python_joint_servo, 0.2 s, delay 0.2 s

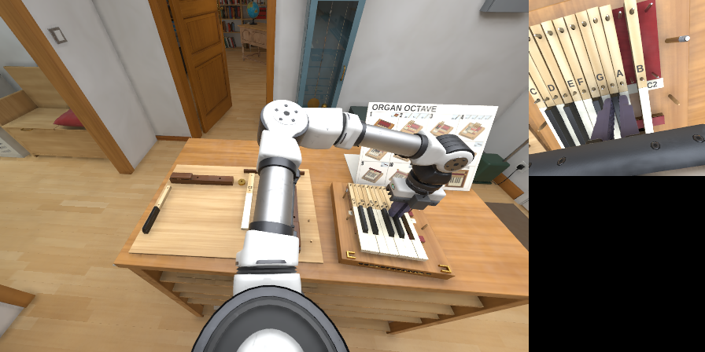R joints -5 108 97 101 74 80 -89, 600 -363 975, 0 0 -100, -8 -100 0, 10. Torso joints 665. Base. Camera 251 6 1458, 70 5 -71, 7 -100 0
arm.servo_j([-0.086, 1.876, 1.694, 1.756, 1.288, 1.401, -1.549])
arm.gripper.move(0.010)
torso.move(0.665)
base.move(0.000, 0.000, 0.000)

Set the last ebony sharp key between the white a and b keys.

arm.gripper.move(0.025)
